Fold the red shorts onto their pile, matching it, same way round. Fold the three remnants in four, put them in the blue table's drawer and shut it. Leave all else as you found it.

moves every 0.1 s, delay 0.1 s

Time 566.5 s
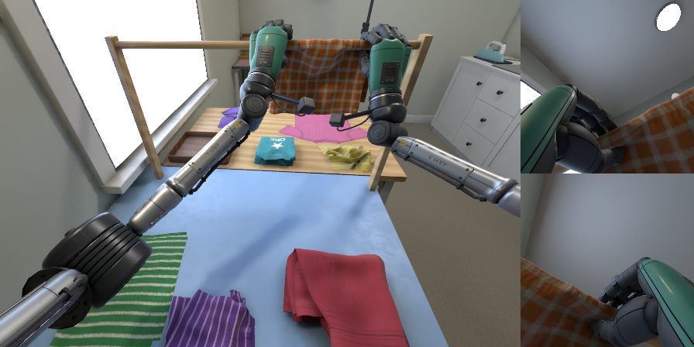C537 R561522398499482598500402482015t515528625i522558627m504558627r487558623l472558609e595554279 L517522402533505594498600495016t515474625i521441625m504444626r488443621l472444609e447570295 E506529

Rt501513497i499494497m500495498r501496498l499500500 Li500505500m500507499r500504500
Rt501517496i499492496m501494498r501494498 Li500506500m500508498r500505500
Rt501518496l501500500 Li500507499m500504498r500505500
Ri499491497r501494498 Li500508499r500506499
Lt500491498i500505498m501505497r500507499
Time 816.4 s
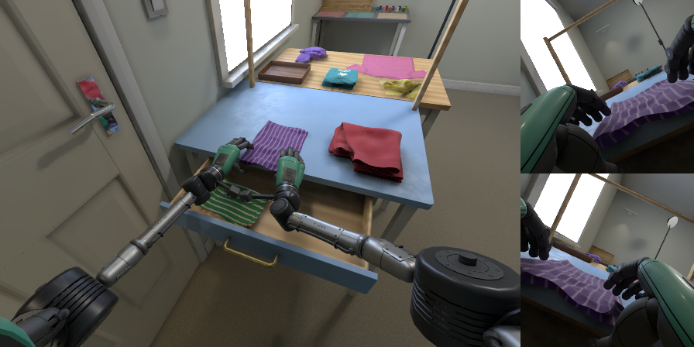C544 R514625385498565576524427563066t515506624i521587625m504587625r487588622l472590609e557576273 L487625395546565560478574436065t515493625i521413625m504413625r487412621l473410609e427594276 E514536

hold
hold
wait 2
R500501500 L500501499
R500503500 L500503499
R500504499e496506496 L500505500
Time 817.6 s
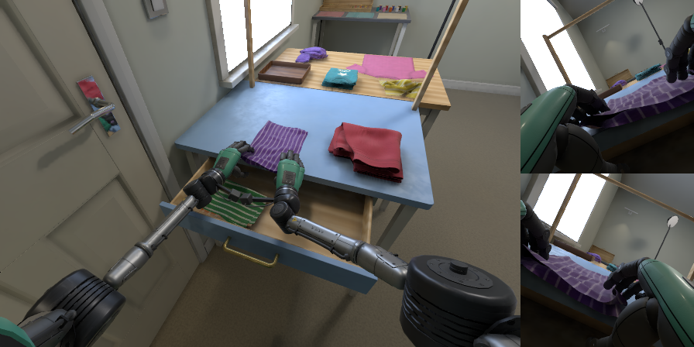C544 R514628385498565576524427563066t515506624i521587625m504587625r487588622l472590609e554578271 L487628395547565560479574436066t515493625i521413625m504413625r487412621l473410609e430595276 E514536

R499500495 L498499495
R499500495 L498499496
R498500496 L498500495
R499499496 L499500495
R499497497 L499498497
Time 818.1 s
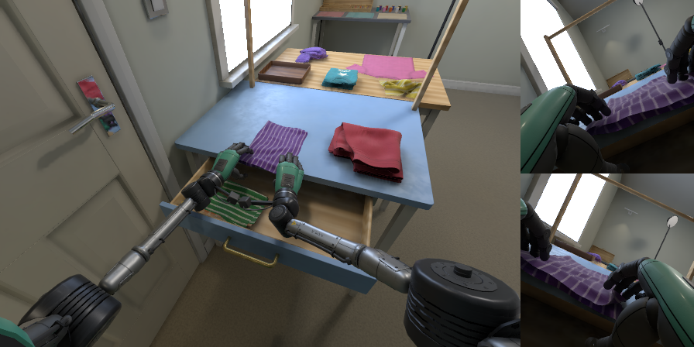C544 R513629382498565576524427563066t515506624i521587625m504587625r487588622l472590609e556579271 L486629393547565560479574437066t515493625i521413625m504413625r487412621l473410609e428596274 E514536

R500496499 L500495499
R500495500 L500494500
R500495500 L500495500
R500496500 L500496500
hold
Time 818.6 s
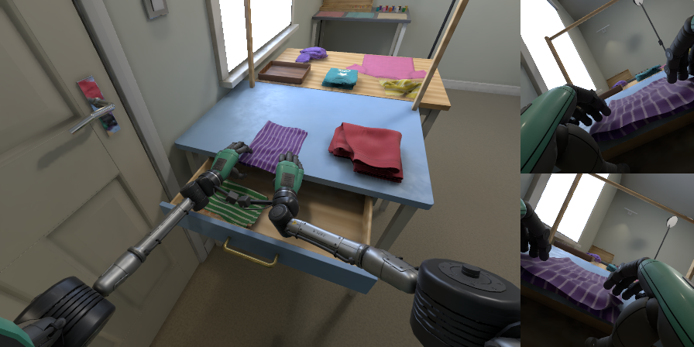C544 R513627382498565576524427563066t515506624i521587625m504587625r487588622l472590609e558578271 L486627392547565560479574436065t515493625i521413625m504413625r487412621l473410609e426596273 E514536

hold
hold
R501499502t500506500i500494500m500495500r500495500l500496500 L500499503t500496500i500505500m500505500r500506500l500504500
R502499504 L501498505
R502497504t500506500m500495500l500496500 L502497505i500505500m500505500l500504500
R501496503t500505500i500495500m500495500r500495500l500496500 L501497503t500497500i500505500m500505500r500505500l500504500
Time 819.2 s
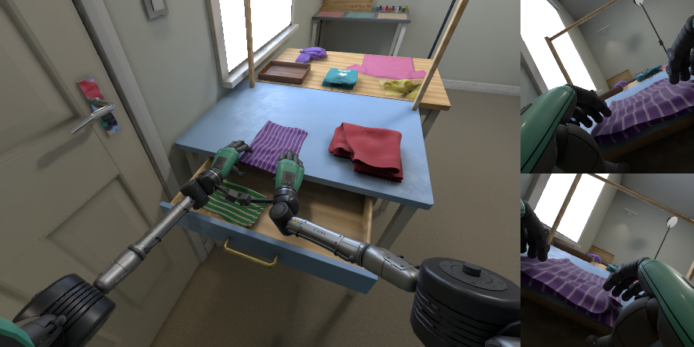C544 R513626383498565576524427563058t515510624i521583625m504583625r487584622l472586609e558578271 L486626393547565560479574436060t515491625i521416625m504416625r487416621l473414609e427595274 E514536

Rt500504500i500495500m500495500r500495500l500495500 L500497500t500497500i500505500m500505500r500505500l500505500
R500498499t500504500i500495500m500495500r500495500 Lt500497500i500505500m500505500r500505500l500505500
R499498498t500504500i500495500m500495500r500495500l500496500 L499498498t500496500i500505500m500505500r500505500l500504500
R499498498t500504500i500495500m500495500r500495500l500496500 L499497498t500496500i500505500m500505500r500505500l500505500
R499498498t500504500i500495500m500495500r500495500l500496500 L499498498t500496500i500505500m500505500r500505500l500505500
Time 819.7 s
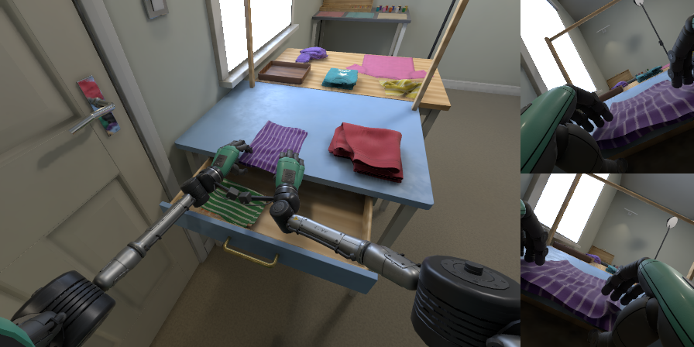C544 R514625383498565576524427563045t515516624i521576625m504576625r487577622l472580609e558578271 L486625394547565560479574436048t515487625i521423625m504423625r487423621l473420609e426595275 E514536

R500498498t500504500i500495500m500495500r500494500l500496500 L499498498t500495500i500505500m500505500r500505500l500505500
R500498497t500504500i500495500m500495500r500494500l500496500 L499498497t500495500i500505500m500505500r500504500l500505500
R499498497t500504500i500495500m500495500r500494500l500495500 Lt500495500i500505500m500505500r500504500l500505500
R499498498t500504500i500495500m500495500r500494500l500495500 L500498498t500495500i500505500m500505500r500504500l500505500
R499498499t500504500i500495500m500495500r500494500l500495500 L500497498t500494500i500505500m500505500r500504500l500505500
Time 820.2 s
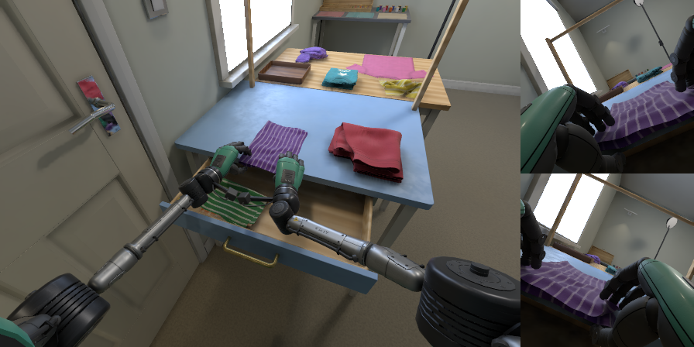C544 R513624382498565576524427563032t515522624i521568625m504569625r487569622l472573609e560578271 L486624393547565560479574436034t515480625i521431625m504431625r487430621l473428609e424595274 E514536

R499497498t500504500i500495500m500495500r500494500l500495500 L499497498t500494500i500505500m500505500r500504500l500505500
R499497498t500504500i500495500m500495500r500494500l500495500 L499497498t500494500i500505500m500505500r500504500l500505500
R500497498t500504500i500495500m500495500r500494500l500495500 L499497498t500494500i500505500m500505500r500504500l500505500
R500497498t500504500i500495500m500495500r500494500l500494500 L499497498t500494500i500505500m500505500r500504500l500505500
R499497498t499505500i500495500m500495500r500494500l500494500 L499497498t500494500i500505500m500505500r500504500l500505500
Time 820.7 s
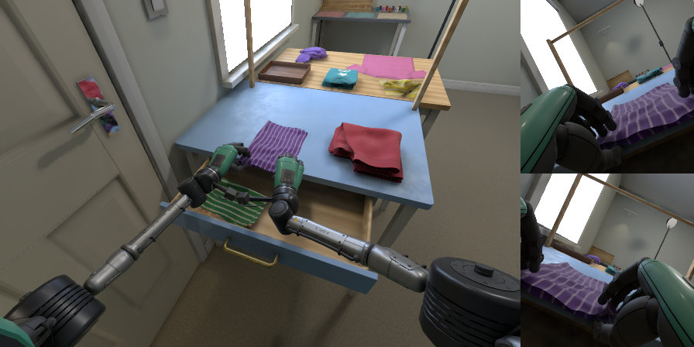C544 R513623381498565576524427563018t516527624i521561625m504561625r487560622l472566609e561578271 L486623392547565560479574436018t515472625i521439626m504439625r487436621l473436609e423595273 E514536

R499497498t499505500i500495500m500495500r500494500l500494500 L500497498t500494500i500506500m500505500r500504500l500505500
R500497499t500505500i500495500m500495500r500494500l501494500 L500497499t500494500i500506500m500505500r500504500l500505500
R500496500t500505500i500495500m500495500r500494499l501494500 L500497500t499494500i500506500m500505500r500504500l500505500
R500496501t500505500i500494500m500495500r500494499l500494500 L501496501t499494500i500506500m500505500r500504500l500505500
R501497501t500505500i500494499m500495500l500494500 L501497501t500494500i500506499m500505500r500505500l500505500
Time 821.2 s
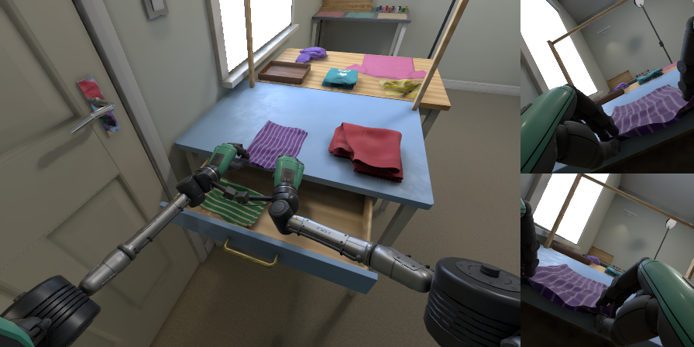C544 R513621381498565576524426563004t515534624i521554626m504554625r487551622l473556609e562578271 L485621391547565560479574436002t515463625i521447626m504446625r487442621l472443609e421594273 E514536

Rt500505500i500494499m500495500r500498500l500494500 L500498501t500492499i500506498m500505499r500505500l500505500
Rt500506500m500496500 Lm500505500r500505500l500505500
Rt500507500 Lt501492497m500502499r500507500
Rt501508498i500496499m500497499 Lt501485495i498509497m500504498
Rt502517494i499492497m501494497 Lt502477491i498513495m500505496
